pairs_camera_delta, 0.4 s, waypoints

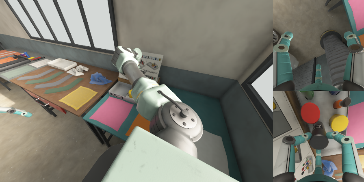R -7 -104 853, 0 74 67, -93 25 -28, 45, tips 0 -29 146, 27 16 146, -27 15 146. L -478 142 312, 0 74 67, 50 -58 64, 142, tips 0 82 147, 71 -41 147, -71 -41 147. Base. Head -60 42. Camera 664, 0 -74 -67

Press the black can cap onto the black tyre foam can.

R: position x=+0 y=+6 z=+5 grip=-15 thumb thumb_x=+0 thumb_y=+13 thumb_z=-5 index index_x=-19 index_y=-11 index_z=-8 middle middle_x=+18 middle_y=-11 middle_z=-8 | L: position x=+0 y=+0 z=+0 rotation rx=+0.1 ry=+0.0 rz=+0.0 | base forward=+0 left=+0 turn_left=+0.0
